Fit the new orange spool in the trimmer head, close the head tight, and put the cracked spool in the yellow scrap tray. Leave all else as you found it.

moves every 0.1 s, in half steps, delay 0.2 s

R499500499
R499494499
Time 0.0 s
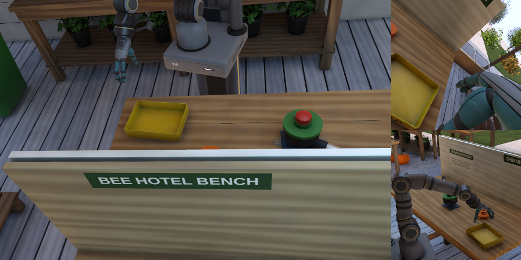C548 R416683486500600500462500408081t513490603i518589604m503590605e465614574

R499480499e500482500
R499462499e501464501
R500444500e501448501
R499438501e501442501
R499440501e500440500
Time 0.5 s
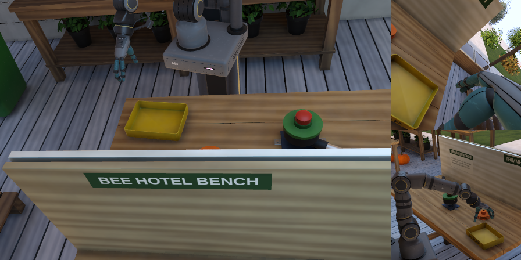C548 R416680486500600500462500408081t513490603i518589604m503590605e465612574

R499452499e499444499
hold
hold
hold
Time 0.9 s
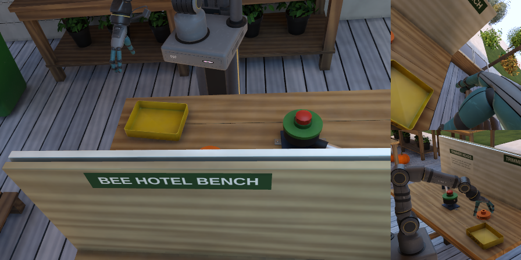C548 R416671486500600500462500408081t513490603i518589604m503590605e465603574

hold
hold
B500503502
B501511505
R500498500 B502522511
